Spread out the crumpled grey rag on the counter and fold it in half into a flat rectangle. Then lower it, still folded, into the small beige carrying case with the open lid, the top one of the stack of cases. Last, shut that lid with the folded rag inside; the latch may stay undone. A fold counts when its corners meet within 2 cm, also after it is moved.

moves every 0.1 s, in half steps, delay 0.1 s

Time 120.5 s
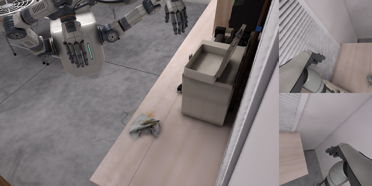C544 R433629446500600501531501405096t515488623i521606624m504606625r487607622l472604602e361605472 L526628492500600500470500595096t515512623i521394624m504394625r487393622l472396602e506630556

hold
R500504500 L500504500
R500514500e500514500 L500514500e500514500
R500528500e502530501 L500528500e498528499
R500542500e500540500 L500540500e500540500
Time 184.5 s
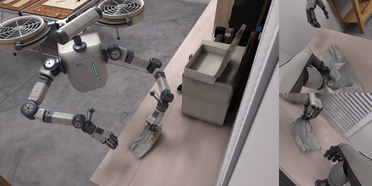C544 R435772439514599496596486476065t515507624i521586625m504587625r487588622l472590609e339713452 L497779466496600496573505569000t515460623i521449626m504451625r488453622l472451609e504724546

Lt505469484i498523489
Li497523489
hold
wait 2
L507508497
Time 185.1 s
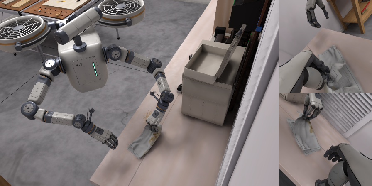C544 R435772439514599496596486476065t515507624i521586625m504587625r487588622l472590609e339713452 L497779466496600496573505568000t515460623i522449626m502452625r488453622l472451609e504724546

L516518493m503510495
L522528490
L525532490
L521534497
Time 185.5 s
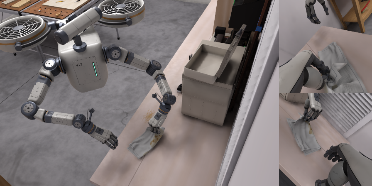C544 R435772439514599496596486476065t515507624i521586625m504587625r487588622l472590609e339713452 L501784464496600496573505569000t516460623i522449626m507451626r488453622l472451609e503727542

L512536507
L500534514
L496532518
L494526517496500502500
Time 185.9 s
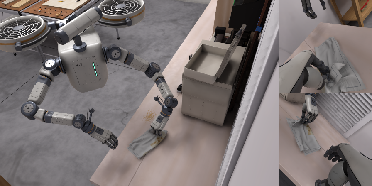C544 R435772439514599496596486476065t515507624i521586625m504587625r487588622l472590609e339713452 L502792467496600496573505568000t517460623i522449626m507451626r488453622l472451609e501730542

L491520514495500504500
L494516510495500504500e498502511
L495512508497500505500
hold
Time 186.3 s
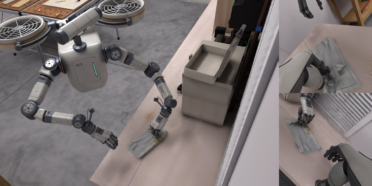C544 R435772439514599496596486476065t515507624i521586625m504587625r487588622l472590609e339713452 L501795469493600493572510568000t517460623i522449626m507451626r488453622l472451609e500731544

Lt503468484
hold
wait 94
L500504500
L500508500t503469484
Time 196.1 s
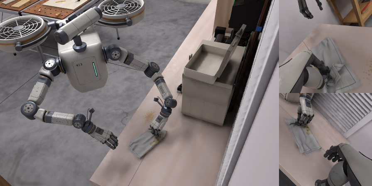C544 R435772439514599496596486476065t515507624i521586625m504587625r487588622l472590609e339713452 L500796469492599493572510568000t517460623i522449626m507451626r488453622l472451609e500731544

L500508500t501477489i497515493m497507495r500496500l499496500
L499508502501500498500t499495497i498501498m497497498r500494499l499491501
L500508500502500497500t499507501i500491500m499487501r499482502l500486500
L500506500503500495500t500506502i502495499m500491500r500491500l501492500
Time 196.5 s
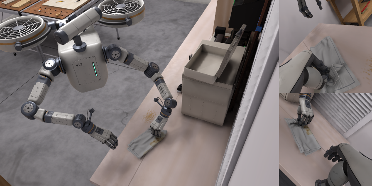C544 R435772439514599496596486476065t515507624i521586625m504587625r487588622l472590609e339713452 L500797469493600493572510568000t515459622i519446626m504448625r488449621l471445610e500731544

Lt500511502i502490499m500488500r500492499l501493499
L499506502504500498500t500512502i502491500m499490500r501497499l500495500
Lt500516501i501492500r500494500l500493500
L501506503504502498500t500517501i500495500m500496500r500494500l500493500
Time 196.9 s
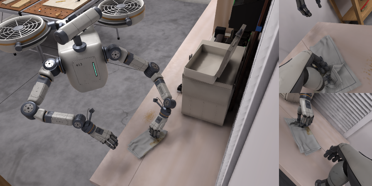C544 R435772439514599496596486476065t515507624i521586625m504587625r487588622l472590609e339713452 L500797469495600495572507569016t515466623i522435625m504434625r488437622l472435609e500731544

Lt500517501i499497500m500498500r500494500
L502508504503500499500t500517500i499495500m500496500r500494500l500494500
Lt500514500
L501508506501500498500t501515500i500495500m500495500r500494500l500494500
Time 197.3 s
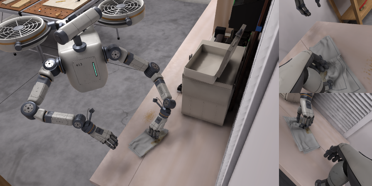C544 R435772439514599496596486476065t515507624i521586625m504587625r487588622l472590609e339713452 L501797469496600497573505568034t515480623i521430625m504430625r488430622l472428609e500731543

L500508504501500498500m500496500r500496500
Lt501512500i500495500m500494500r500494500l500495500
L502508504t501510501i500494501
Lt501510501i500491501m500494500r500495500l500495500
